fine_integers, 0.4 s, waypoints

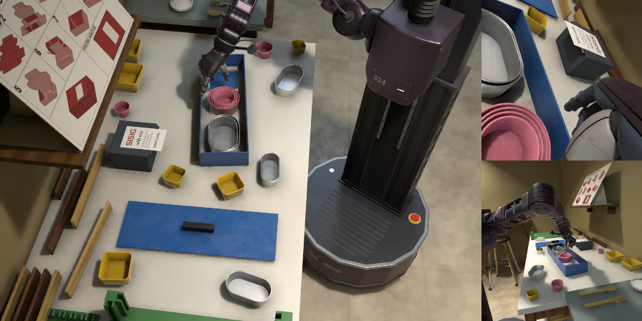R 327 -444 87, 1 0 -100, 98 -19 1, 58, tips 13 -9 104, 12 87 105, 6 36 62, -8 34 55, -18 32 50. Base. Camera 1166 309 1196, -48 -37 -79, -62 79 0
32689,-44410,8739,24142,20003,24,5814,1267,-911,10363,1243,8693,10451,552,3635,6217,-843,3414,5494,-1805,3235,4996,0,0,0

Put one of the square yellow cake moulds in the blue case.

37546,-58143,8636,27754,14244,702,5839,1273,-951,10357,1243,8788,10450,553,3659,6179,-848,3419,5484,-1755,3211,4950,2,-9,1
